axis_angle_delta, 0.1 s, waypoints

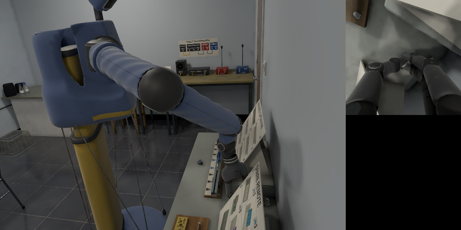R 599 -556 34, 20 -22 -95, 98 8 18, 0, tips 0 -5 174, 15 3 176, -15 7 177. Base. Camera 287 -1400 798, 6 93 -37, 99 -10 -10

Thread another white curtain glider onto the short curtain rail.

position: -0.4 0.1 1.3; thumb: 0.0 2.1 -1.3; index: 0.0 -1.7 -0.9; middle: 0.0 -1.8 -0.9
base: 0.0 0.0 0.0
